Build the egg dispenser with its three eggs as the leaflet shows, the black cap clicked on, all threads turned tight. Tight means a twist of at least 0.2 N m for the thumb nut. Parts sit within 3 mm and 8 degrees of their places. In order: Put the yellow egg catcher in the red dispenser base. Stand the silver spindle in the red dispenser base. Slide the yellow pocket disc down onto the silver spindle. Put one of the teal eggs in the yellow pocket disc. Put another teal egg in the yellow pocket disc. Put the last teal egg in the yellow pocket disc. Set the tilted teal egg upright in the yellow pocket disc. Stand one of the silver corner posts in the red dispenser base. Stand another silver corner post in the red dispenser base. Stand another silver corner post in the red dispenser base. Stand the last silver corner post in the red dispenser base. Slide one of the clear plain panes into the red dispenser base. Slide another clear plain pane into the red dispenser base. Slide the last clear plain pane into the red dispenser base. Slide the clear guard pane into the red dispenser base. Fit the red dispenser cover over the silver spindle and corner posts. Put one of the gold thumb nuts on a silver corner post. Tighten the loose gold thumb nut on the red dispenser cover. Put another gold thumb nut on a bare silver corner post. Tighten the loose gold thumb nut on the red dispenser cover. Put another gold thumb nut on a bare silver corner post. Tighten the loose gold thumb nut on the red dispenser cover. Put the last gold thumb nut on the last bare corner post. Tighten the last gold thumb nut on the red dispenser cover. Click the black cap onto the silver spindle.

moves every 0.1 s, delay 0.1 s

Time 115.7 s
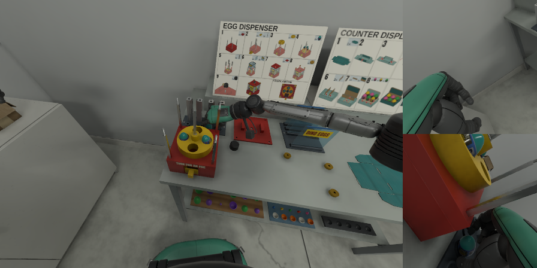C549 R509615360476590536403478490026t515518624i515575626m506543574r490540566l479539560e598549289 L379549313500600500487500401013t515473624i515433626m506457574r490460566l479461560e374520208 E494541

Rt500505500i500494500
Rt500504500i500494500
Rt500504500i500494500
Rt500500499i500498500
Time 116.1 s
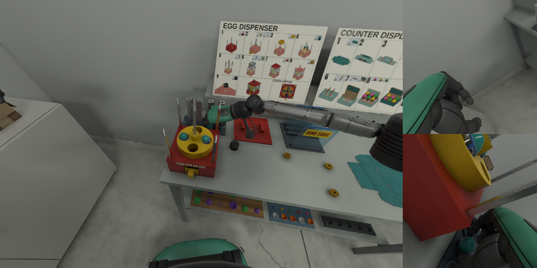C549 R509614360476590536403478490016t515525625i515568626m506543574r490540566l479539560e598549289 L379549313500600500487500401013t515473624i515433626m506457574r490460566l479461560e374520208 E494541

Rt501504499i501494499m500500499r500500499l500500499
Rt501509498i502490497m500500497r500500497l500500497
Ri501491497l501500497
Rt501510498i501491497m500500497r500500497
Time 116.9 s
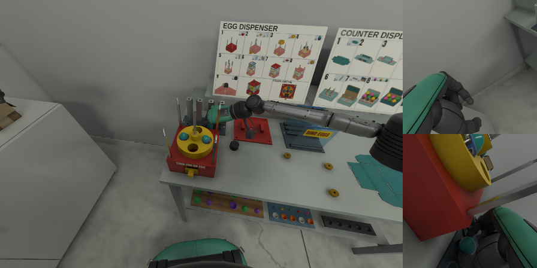C549 R509614360476590536403478490014t515526624i515566625m507544569r490540561l479540555e598549289 L379549313500600500487500401013t515473624i515433626m506457574r490460566l479461560e374520208 E494541

R500498500
R500491500m500500497r500501497l500501498e502492500
R500483500e503488500
R500477500e504487500
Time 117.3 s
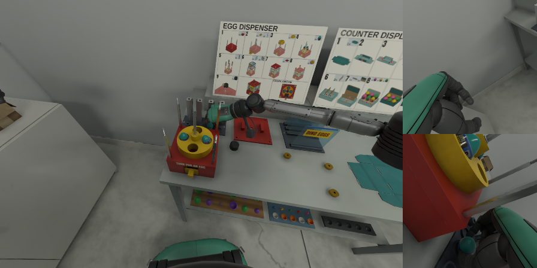C549 R509612360476590536403478490014t515526624i515566625m507544565r490541558l479540553e598548289 L379549313500600500487500401013t515473624i515433626m506457574r490460566l479461560e374521208 E494541

R500475499m500501498r499501499l500501499e505487499
R500474500e505487499
R500473501e504487499
R499474499499500500500r500502499e503488500
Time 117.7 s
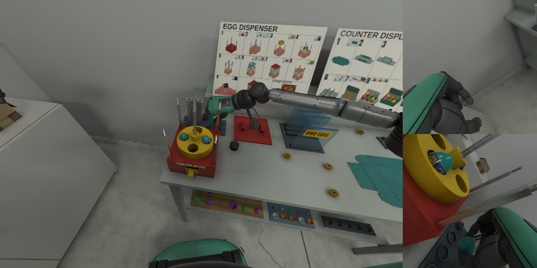C549 R509602360476590536403478490015t515526624i515566625m507545563r490542557l478541551e600542289 L379549313500600500487500401013t515473624i515433626m506457574r490460566l479461560e374520208 E494541

R498473498498500500500e502487500
R497475496495501499500
R496474495491501498500
R493475492486501498500
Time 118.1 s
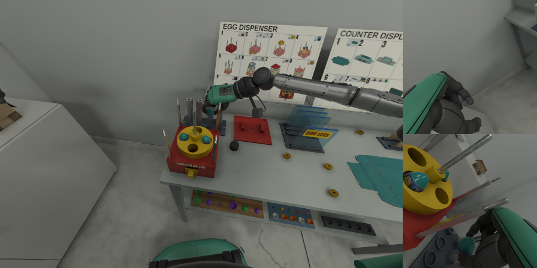C549 R508591359477592532403479492015t515526624i515566625m507545563r490543556l478541551e601537290 L379549313500600500487500401013t515473624i515433626m506457574r490460566l479461560e374521208 E494541

R491475489481502497500
R488477485475503495500
R486479482471503494500e476482515
R485483481469503494500
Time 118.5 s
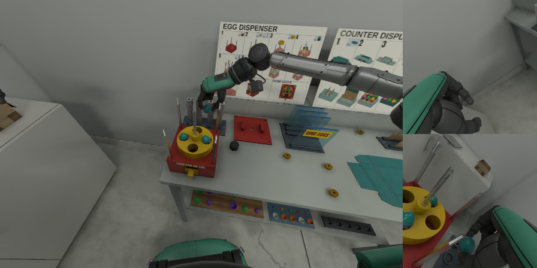C549 R505582354482598508402482500015t515526624i515566625m507545563r490543556l478541551e595531293 L379549313500600500487500401013t515473624i515433626m506457574r490460566l479461560e374520208 E494541

R486486481468503494500
R486491481468503494500
R487494482470503495500
R490503486477503496500
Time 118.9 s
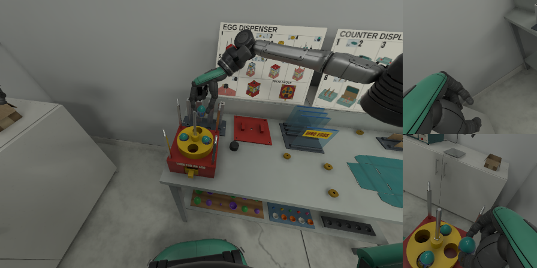C548 R499576343492591459401496511015t515526624i515566625m507545563r490543556l478541551e584528300 L379549313500600500487500401013t515473624i515433626m506457574r490460566l479461560e374521208 E494541

R493512491485502497500
R497517495493501498500
R499519498
R500517500500500500500
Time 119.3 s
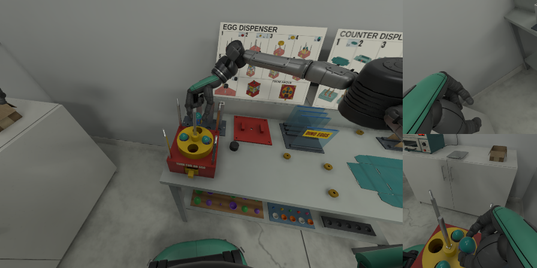C548 R496581338494581442401502514015t515526624i515566625m507545563r490543556l478541551e577532302 L379549313500600500487500401013t515473624i515433626m506457574r490460566l479461560e374521208 E494541

R501515500
R501509500
hold
hold
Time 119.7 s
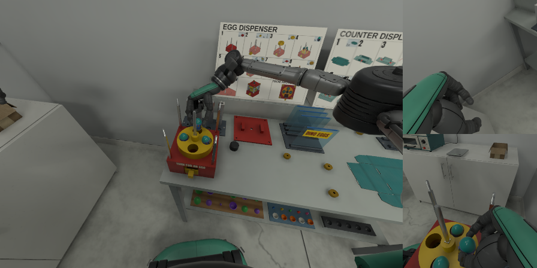C549 R496586338494581442401502514015t515526624i515566625m507545563r490543556l478541551e577535302 L379549313500600500487500401013t515473624i515433626m506457574r490460566l479461560e374521208 E494541

hold
R499501498506500502500
R499503497510500503500
R500507496509500503500
R500510498505501502500
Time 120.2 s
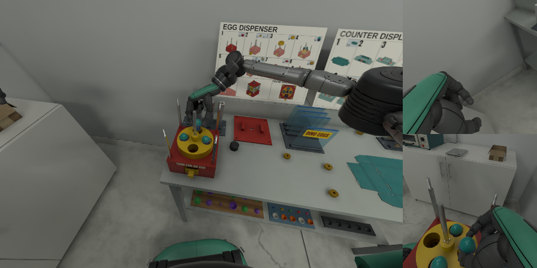C549 R496587338492585448401499514015t515526624i515566625m507545563r490543556l478541551e580535301 L379549313500600500487500401013t515473624i515433626m506457574r490460566l479461560e374521208 E494541

R500511499
R500510500501500500500t501507499i501494499
R499507500t500502500i500498500
Rt500499500i500501500
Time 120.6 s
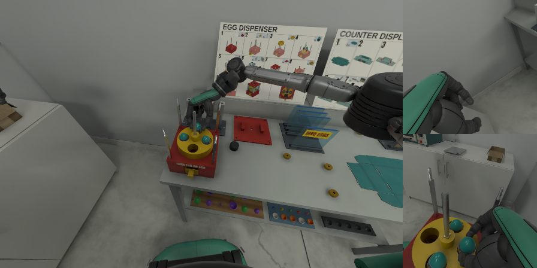C548 R496591338490587452401497514015t515526624i515566625m507545563r490543556l478541551e582537300 L379549313500600500487500401013t515473624i515433626m506457574r490460566l479461560e374521208 E494541

Rt500498500
Rt500498500i500502500
Rt500498500i500502500
Rt500497500i500504500
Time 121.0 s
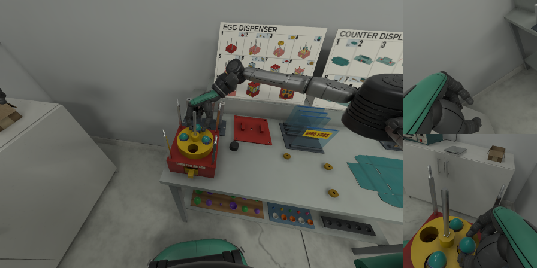C548 R496592338490588453401497514018t515523624i515568625m507545563r490543556l478541551e582537300 L379549313500600500487500401013t515473624i515433626m506457574r490460566l479461560e374521208 E494541

Ri500504500m500499505r500500503l500499503
Rm500500506r500499504
Rm500500506r500498507l501497504
Ri500501500m500500506r500499504l501499504
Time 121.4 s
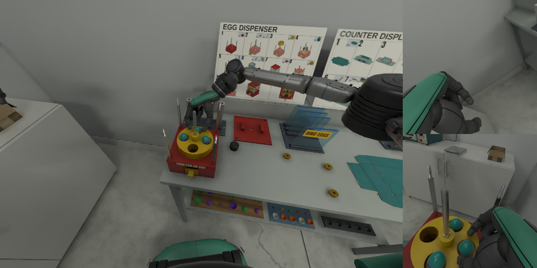C548 R496592338490588453401497514022t515521624i515572625m507544567r490543558l478541554e582537300 L379549313500600500487500401013t515473624i515433626m506457574r490460566l479461560e374521208 E494541

Rm500499505r500500503l501499504
Rr500500502
Rr500500502l500500502
Rm500500501
